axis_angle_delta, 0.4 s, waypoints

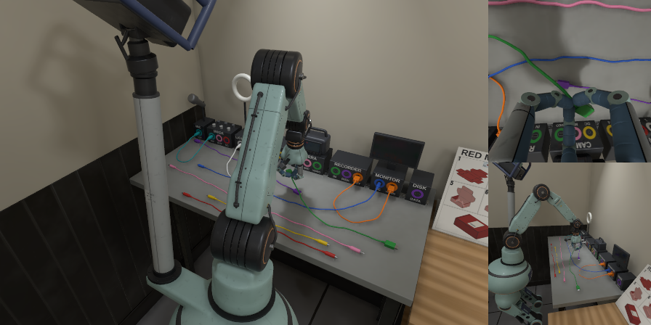R 466 96 88, 8 5 -100, 53 84 8, 0, tips 0 -2 131, 11 7 131, -9 4 130. Base. Camera -437 -279 786, 70 46 -54, 52 -85 -4

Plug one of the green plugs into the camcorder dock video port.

position: 3.3 -1.8 -0.2; rotation: 0.10 -0.03 -0.99 25.6; gripper: 0.0; thumb: 0.0 1.0 -0.7; index: -1.4 -0.9 -1.1; middle: 1.3 -0.6 -1.0
base: 0.0 0.0 0.0
